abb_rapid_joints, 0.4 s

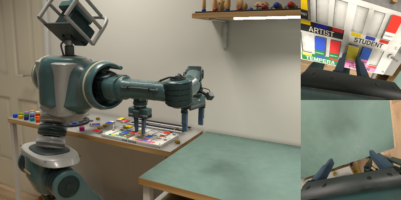R joints 105 84 -99 118 -86 94 -64, 361 -383 163, 1 0 -100, -99 -14 0, 110. L joints 73 13 -86 98 74 -93 101, 394 -15 48, 0 0 -100, 29 -96 0, 29. Torso joints 361. Base. Camera -618 -1192 514, 66 72 -19, 74 -68 1
T_ROB_R: MoveAbsJ [104.5,83.7,-98.6,118.3,-86.3,94.3,-63.7], vmax, fine, tool0;
T_ROB_R: g_MoveTo 110.0;
T_ROB_L: MoveAbsJ [73.4,13.3,-86.1,98.5,73.7,-92.5,101.3], vmax, fine, tool0;
T_ROB_L: g_MoveTo 29.1;
Set_torso [360.9];
Set_base [0.0,0.0,0.0];

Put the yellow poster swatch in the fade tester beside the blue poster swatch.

T_ROB_L: MoveAbsJ [71.9,13.4,-86.8,97.3,72.7,-91.1,100.2], vmax, fine, tool0;
T_ROB_L: g_MoveTo 20.3;
Set_base [-0.1,0.1,0.0];
